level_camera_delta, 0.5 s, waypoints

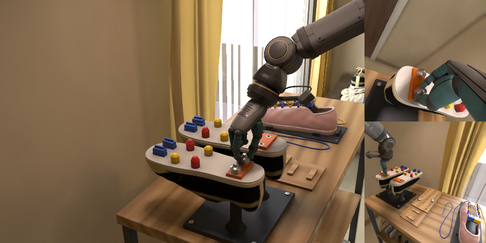R 103 433 750, 0 100 0, -86 0 -51, 6, tips 12 27 104, 14 53 105, 5 38 53. Base. Camera 612, -2 42 91, 100 6 0

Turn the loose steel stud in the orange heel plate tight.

R499499502501551501494t507538477i507462475m500500500 B499499500
